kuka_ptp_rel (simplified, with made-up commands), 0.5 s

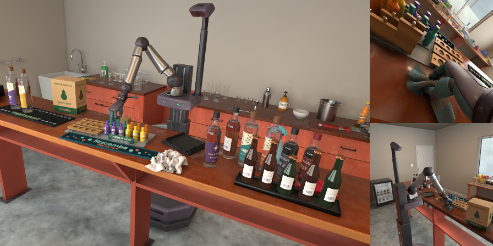R joints 74 46 38 118 4 -5 -51, 443 -237 21, 1 -1 -100, 100 -9 1, 9, tips 18 31 125, 21 57 126, 4 54 126, -13 49 122, -27 50 109. Torso joints 857. Base. Camera 1827 760 674, -88 -32 -35, -37 92 9

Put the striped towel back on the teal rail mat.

PTP_REL {A1 -0.57, A2 -0.51, A3 0.03, A4 1.41, A5 0.22, A6 -1.25, A7 0.55}
GRIP(0.0)
